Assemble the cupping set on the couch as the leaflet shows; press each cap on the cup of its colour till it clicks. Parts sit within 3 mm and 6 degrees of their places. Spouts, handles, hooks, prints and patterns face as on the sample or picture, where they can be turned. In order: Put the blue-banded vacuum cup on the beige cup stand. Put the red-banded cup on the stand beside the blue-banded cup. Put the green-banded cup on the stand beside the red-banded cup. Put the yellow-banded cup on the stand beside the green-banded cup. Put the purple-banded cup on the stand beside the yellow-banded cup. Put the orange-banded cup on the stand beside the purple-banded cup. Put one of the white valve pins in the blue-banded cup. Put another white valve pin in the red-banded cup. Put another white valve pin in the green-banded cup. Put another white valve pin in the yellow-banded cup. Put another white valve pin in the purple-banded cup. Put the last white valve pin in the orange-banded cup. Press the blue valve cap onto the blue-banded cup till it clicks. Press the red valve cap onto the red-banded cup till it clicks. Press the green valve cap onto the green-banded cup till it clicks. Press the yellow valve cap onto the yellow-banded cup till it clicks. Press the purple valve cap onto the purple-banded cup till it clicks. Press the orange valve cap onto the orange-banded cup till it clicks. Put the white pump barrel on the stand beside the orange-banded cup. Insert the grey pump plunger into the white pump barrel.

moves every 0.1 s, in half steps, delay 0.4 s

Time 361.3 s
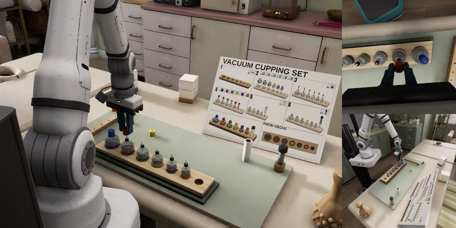C529 R464643485500600500417499555022e456507434

R500522500
R500524500
R500524500
R499524498
R500522500
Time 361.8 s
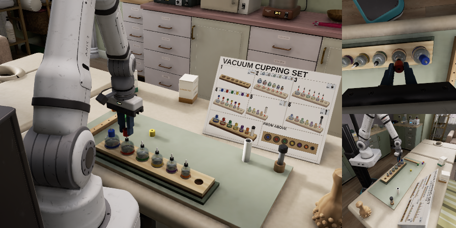C529 R464645485500600500417499555022e456507435

R500518500
R500516500
R500516500
R500522500
R500526500
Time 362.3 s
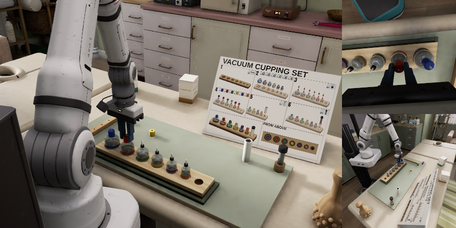C529 R464651485500600500417500555022e457511440

R500528500
hold
hold
R500532500
R500534500
hold
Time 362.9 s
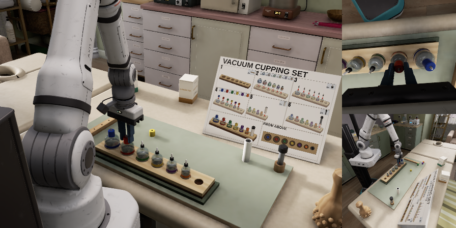C529 R464652485500600501417499555022e457511441

hold
hold
R500516500
R500502500498500501515
R500500500
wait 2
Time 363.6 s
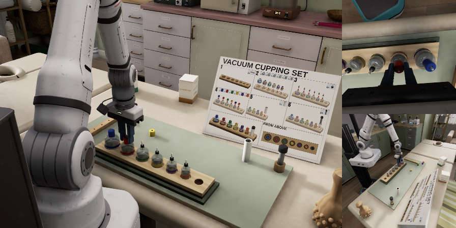C529 R464653485500600501417499555022e457512442

hold
hold
R500488500
R499476498
R499466498
R499464503
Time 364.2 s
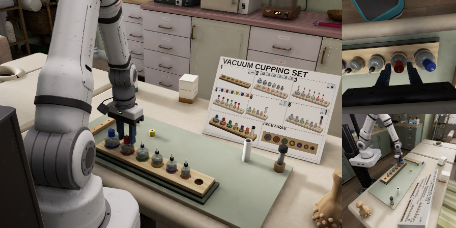C529 R464653485499600500417499555037e457512441

R498464523500508500500
R494470544500518500500
R488482571500528500500
R484496592500534500500
R482508600500538500500
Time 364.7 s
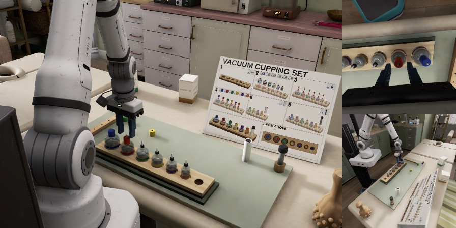C529 R464646486499600500417499556037e457508437

R484514599500540500500
R484516595500540500500
R484518592500540500500
R484520592500540500500
R484522592502540499500
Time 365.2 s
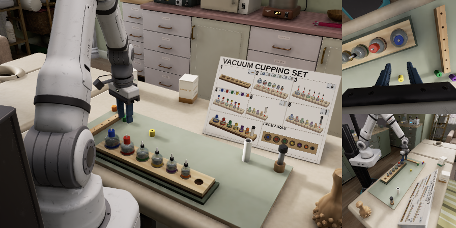C529 R460643506499600500435500576037e455513444

R484526592503540501500
R483532590503538501500
R485544589501538502500
R486554584500536500500
R490556560500530500500
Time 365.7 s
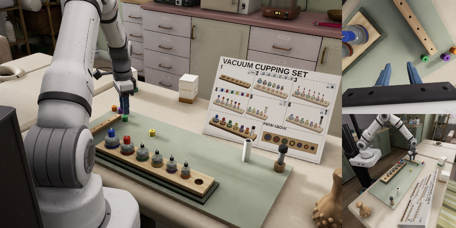C529 R457648527500600499462500593037e453526458

R494548532502520499500
R499528510503510501500
R499510503
hold
hold
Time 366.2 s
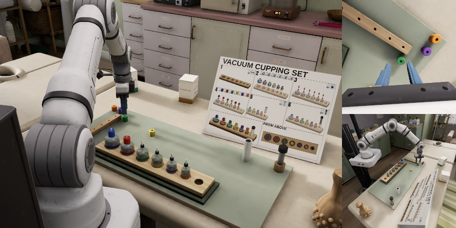C529 R453660549499600499495501600037e451547472

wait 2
R502508499
R500518500
R500524500
R499524498
R499520498
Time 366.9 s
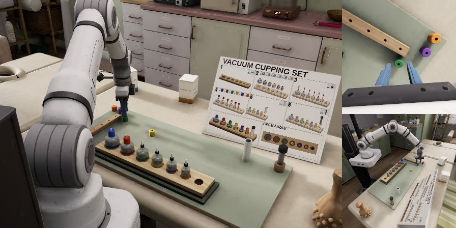C529 R453663549499600500497500600037e451550474

R500514500
R500508500
hold
hold
R500498500500500500463
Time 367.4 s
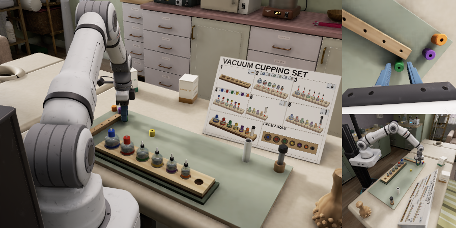C529 R453668549499600500497500600037e451553475

hold
hold
hold
hold
hold
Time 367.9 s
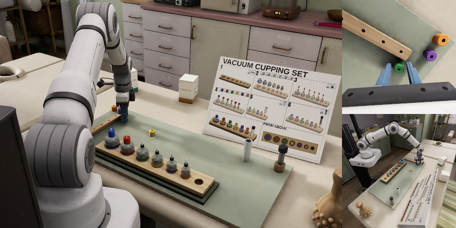C529 R453669549499600500497500600030e451553475

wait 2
R500494500
R501484497500498500500
R507464481500490500500
R513444461500482500500
R523436431500472500500
R528442409500466500500
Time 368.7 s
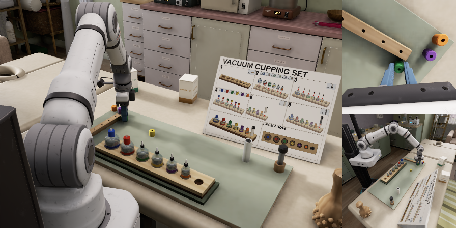C529 R453669549499600500497500600022e451553475

R533452397499462498500
R534458396497460499500
R536464395497460499500
R536468395498460501500
R535470393500460500500
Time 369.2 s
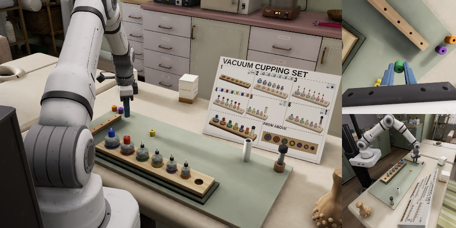C529 R458655534499600501476499597022e453537466

R533472395499458498500
R535472393499458498500
R537474392497460499500
R536480391498462501500
R534488396500466500500
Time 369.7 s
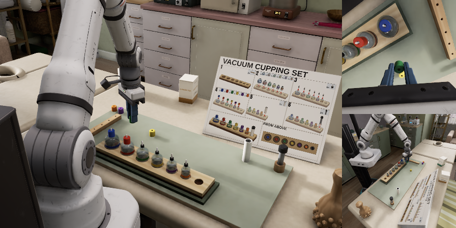C529 R467647508499600501444499583022e458518450

R527502418499474498500
R519512443497482499500
R509514473497490499500
hold
hold
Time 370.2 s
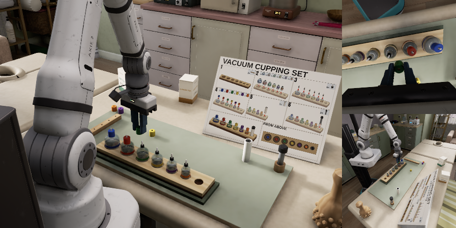C529 R475642481499600501420499560022e461506432

hold
hold
R500506500
R500514500
R500522500
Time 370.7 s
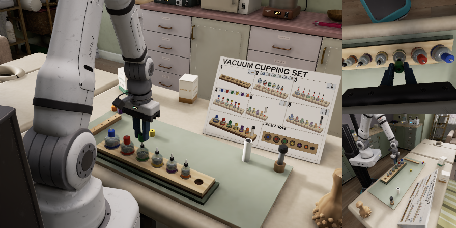C529 R477644476500600500417500555022e463505430

R500524500
R500524500
R500524500
R499520503
R500518500
R500518500
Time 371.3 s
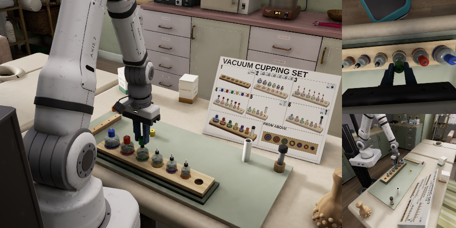C529 R477648476500600500417500555022e464507433

R500520500
R500526500
R500532500
R500532500
hold
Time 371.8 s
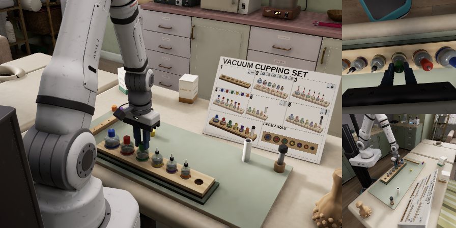C529 R477652476500600500417500555022e465510437

hold
hold
hold
R499514498
R499502498498500501515
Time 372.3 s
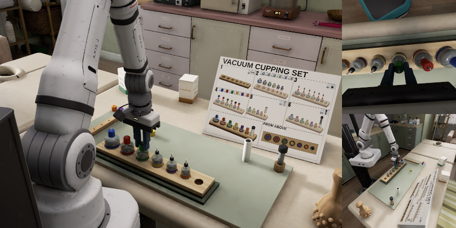C529 R477653476500600501417500556022e465511438

R499500498
hold
hold
hold
hold
hold
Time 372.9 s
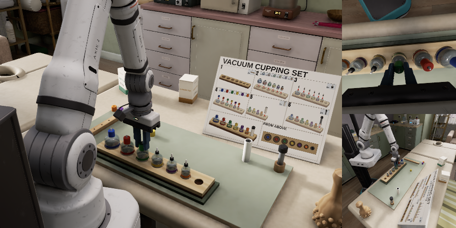C529 R477653476500600500417500556023e465510438

hold
R500488500
R500476500
R500466500
R501462502
R502464518
R504472537
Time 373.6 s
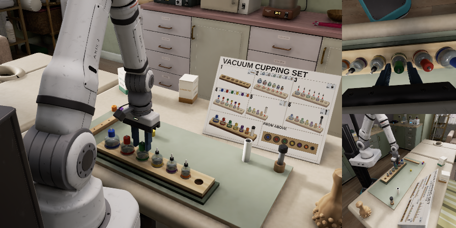C529 R477653476500600500417500556037e465510437

R507492564
R510510588
R511526601
R512534603
R510538600
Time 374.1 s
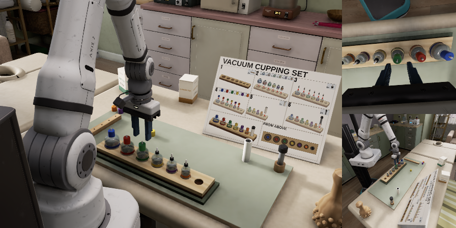C529 R477644480500600500417500556037e463506432

R510542600
R510548595
R511550585
R507548561
R503540536
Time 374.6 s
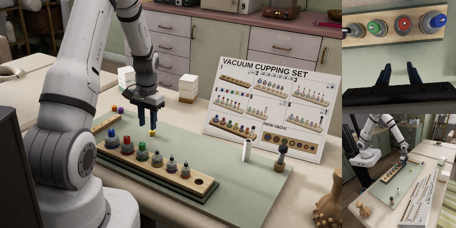C529 R480650504499600499417500555037e465518448

R501524513
R500508504
hold
hold
hold
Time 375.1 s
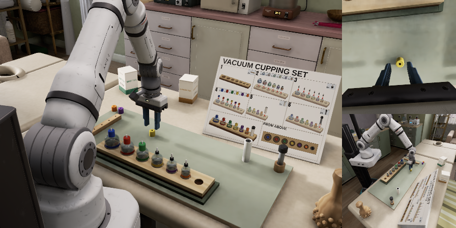C529 R482662522499600499417500555037e468534462

R499508498
R499518498
R499524498
R500524500
R500520500
R500514500
